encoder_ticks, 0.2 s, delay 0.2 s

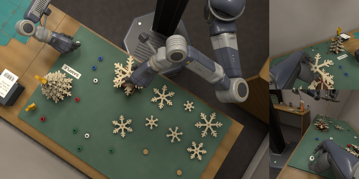R joints 73 70 -82 75 114 -102 -63, 373 -325 51, -40 13 -90, 22 97 4, 20, tips 15 22 124, 15 71 125, 6 44 74, -10 41 66, -21 39 60. L joints 31 84 -59 117 65 -89 79, 432 3 244, -1 -43 -90, -99 12 -4, 15, tips 15 -25 125, 15 -67 126, 7 -44 68, -10 -41 61, -22 -40 55. Torso joints 513. Base. Camera 582 96 1173, -11 -5 -99, -44 90 0
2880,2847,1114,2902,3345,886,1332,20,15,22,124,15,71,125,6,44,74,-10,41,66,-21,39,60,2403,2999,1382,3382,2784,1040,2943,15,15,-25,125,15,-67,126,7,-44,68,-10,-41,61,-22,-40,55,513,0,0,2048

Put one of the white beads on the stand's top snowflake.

2875,2816,1099,2897,3316,907,1318,19,16,23,124,15,71,125,6,44,74,-10,41,66,-21,39,59,2381,2991,1360,3391,2757,1042,2971,1,16,-31,124,16,-62,125,7,-44,68,-10,-41,61,-21,-40,55,513,0,0,2048
